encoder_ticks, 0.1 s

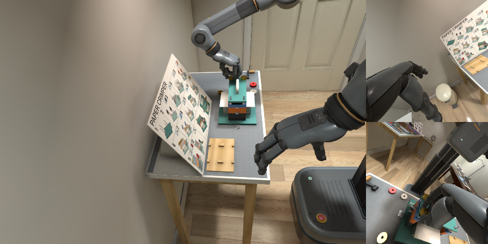R joints 82 25 -125 23 -29 105 17, 582 -173 945, -5 1 -100, -97 24 5, 17, tips 17 29 123, 25 63 124, 6 61 125, -13 40 63. L joints -27 88 39 105 -91 66 -172, 478 427 1159, 0 0 -100, -100 -1 0, 96, tips 17 13 122, 29 -106 123, 6 -107 125, -18 -107 121. Torso joints 728. Base. Camera 604 778 1609, 17 -70 -69, -99 -10 -14
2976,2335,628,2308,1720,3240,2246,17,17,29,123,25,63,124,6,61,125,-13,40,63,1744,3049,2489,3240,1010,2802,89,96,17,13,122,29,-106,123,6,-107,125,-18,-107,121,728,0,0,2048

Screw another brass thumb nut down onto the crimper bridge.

2940,2419,710,2379,1795,3163,2454,2,18,41,120,24,57,123,6,54,122,-13,40,61,1744,3050,2490,3240,1010,2803,90,96,17,13,122,29,-106,123,6,-107,125,-18,-107,121,728,0,0,2048
